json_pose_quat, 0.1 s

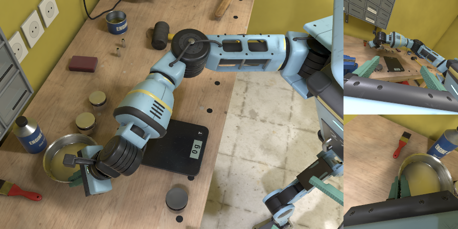R 746 -324 935, 58 -37 -73, -21 -93 31, 4. L 392 35 1133, 27 -96 -7, -94 -28 21, 110. Camera 704 128 1741, -28 -52 -81, -88 48 -1
{"right": {"position": [0.746, -0.324, 0.935], "rotation": [0.185, 0.928, -0.047, 0.319], "gripper": 0.004}, "left": {"position": [0.392, 0.035, 1.133], "rotation": [0.467, 0.626, -0.378, 0.497], "gripper": 0.110}}

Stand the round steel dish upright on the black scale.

{"right": {"position": [0.714, -0.316, 0.958], "rotation": [0.187, 0.929, -0.040, 0.318], "gripper": 0.000}, "left": {"position": [0.392, 0.036, 1.134]}}
